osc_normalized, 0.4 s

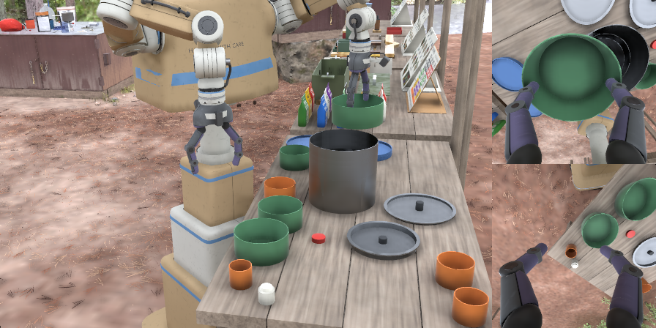R 441 -279 250, 0 0 -100, 17 98 0, 86, tips 0 -51 146, 0 51 147. L 363 274 283, 0 1 -100, 38 -92 -1, 110, tips 0 60 148, 0 -66 148. Base. Camera 1480 -935 722, -76 54 -36, 59 81 -3

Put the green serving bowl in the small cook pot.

[-0.001, 0.000, 0.001, 0.000, 0.000, 0.000, -0.36, 0.000, 0.000, 0.000, 0.000, 0.000, 0.000, 0.012, -0.069, -0.001, 0.003, -0.008, -0.039, -1.00, 0.000, 0.008, -0.005, 0.000, -0.018, -0.013, 0.000, 0.000, 0.000]
